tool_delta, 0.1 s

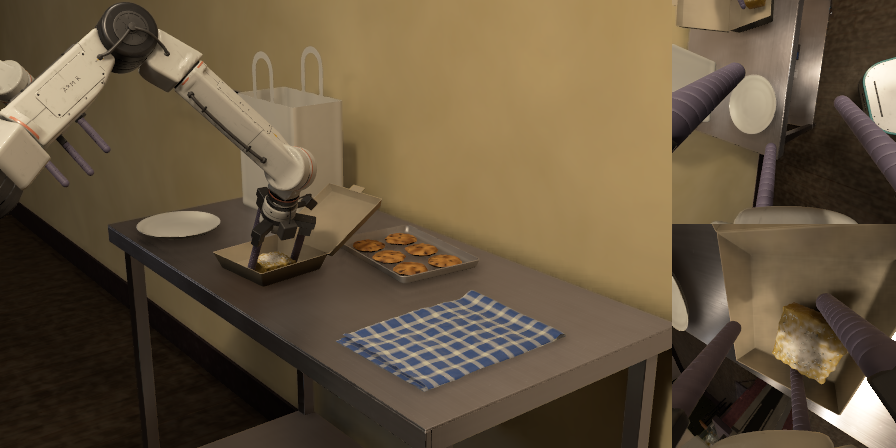R -157 653 1784, -26 87 41, 97 24 9, 100. L -561 495 1931, 65 74 -17, -55 30 -78, 116. Camera 688, 0 31 95, 100 2 0

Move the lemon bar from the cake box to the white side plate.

R496502502500500500475 L500500500
